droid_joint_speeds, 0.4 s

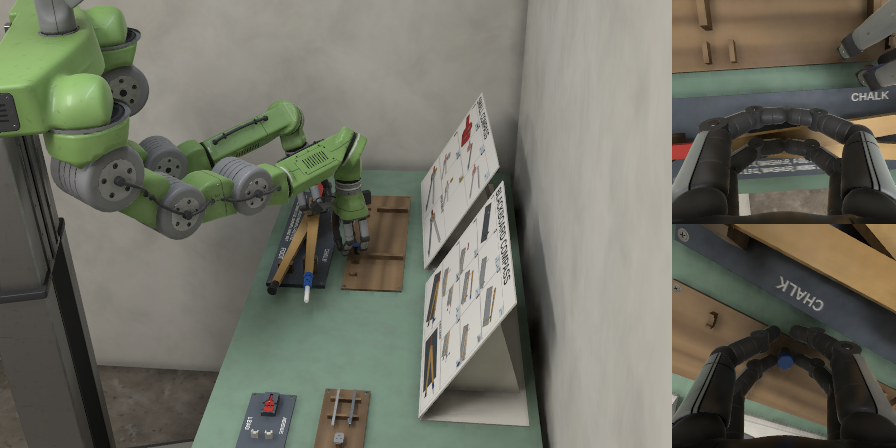R joints -38 46 22 23 36 -111 -30, 549 171 19, 0 0 -100, -24 97 0, 9, tips 18 -10 147, 18 14 146, -18 19 147, -18 -16 147. L joints 21 -34 94 42 46 -107 83, 504 305 45, 29 -12 -95, -36 -93 1, 0, tips 18 8 130, 18 -5 130, -18 -6 129, -18 7 129. Torso joints 676. Base. Camera 292 -1435 1035, 12 85 -51, 99 -16 -4

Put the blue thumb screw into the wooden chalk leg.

[0.00, 0.00, 0.00, 0.00, 0.00, 0.00, 0.00, 1.00, 0.000, 0.012, 0.000, 0.000, -0.016, 0.000, 0.000, -0.003, 0.001, 0.000, 0.003, 0.000, 0.00, 0.00, 0.00, 0.00, 0.00, 0.00, 0.00, 1.00, 0.000, 0.000, 0.000, 0.000, 0.000, 0.000, 0.000, 0.000, 0.000, 0.000, 0.000, 0.000, 0.000, 0.000, 0.000, 0.000]
